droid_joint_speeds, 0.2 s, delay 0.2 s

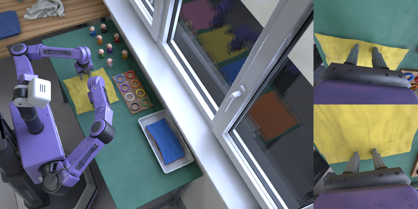R joints 114 -19 68 75 98 82 -34, 379 189 757, 0 0 -100, 100 5 0, 40. L joints 144 103 39 127 -54 -122 -16, 366 397 757, 0 0 -100, 100 5 0, 41. Torso joints 554. Base. Camera 167 -734 2410, 28 42 -86, 92 -38 11

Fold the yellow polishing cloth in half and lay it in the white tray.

[-0.03, -0.02, -0.02, -0.03, -0.01, -0.01, 0.00, 0.58, 0.00, 0.00, -0.04, -0.02, -0.05, 0.05, -0.04, 0.57, 0.000, 0.000, 0.000, 0.00]
